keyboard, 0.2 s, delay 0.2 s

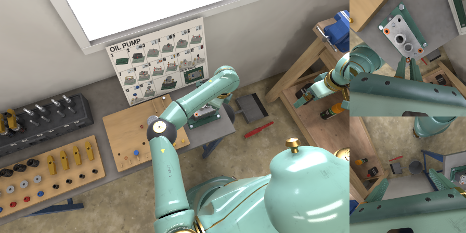R 502 718 337, 0 100 0, -93 0 -38, 110. L 172 844 370, 0 100 -1, 48 1 88, 12. Base. Camera 953, 0 94 35, 100 0 0

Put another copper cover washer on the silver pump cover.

L> f3 w1 x4
